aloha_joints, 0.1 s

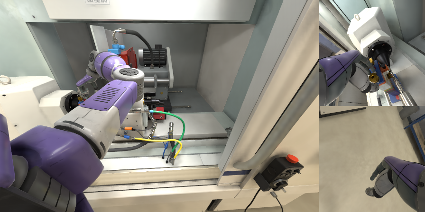R joints -26 11 12 85 -5 -51 33, 59 -372 640, -48 4 -88, 68 -62 -39, 13, tips 14 27 125, 15 67 125, 6 44 74, -10 40 66. L joints 100 22 80 63 -117 -74 50, 277 702 1185, 0 0 -100, 68 -73 0, 35, tips 15 -22 125, 23 -71 125, 6 -72 125, -10 -40 66. Torso joints 541. Base. Head 37 31. Camera 73 54 1458, 68 52 -52, 60 -80 0
[1.752, 0.380, 1.399, 1.093, -2.040, -1.297, 0.869, 0.36, 0.015, -0.022, 0.125, 0.023, -0.071, 0.125, 0.006, -0.072, 0.125, -0.010, -0.040, 0.066, -0.453, 0.191, 0.212, 1.489, -0.095, -0.895, 0.578, 0.14, 0.014, 0.027, 0.125, 0.015, 0.067, 0.125, 0.006, 0.044, 0.074, -0.010, 0.040, 0.066, 0.541, 0.000, 0.000, 0.000, 0.649, 0.549]

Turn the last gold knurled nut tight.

[1.751, 0.378, 1.400, 1.095, -2.039, -1.297, 0.869, 0.35, 0.015, -0.024, 0.124, 0.023, -0.070, 0.125, 0.006, -0.071, 0.125, -0.010, -0.041, 0.065, -0.453, 0.191, 0.212, 1.489, -0.095, -0.895, 0.578, 0.14, 0.015, 0.028, 0.124, 0.015, 0.067, 0.125, 0.006, 0.043, 0.074, -0.010, 0.040, 0.066, 0.541, 0.000, 0.000, 0.000, 0.649, 0.549]
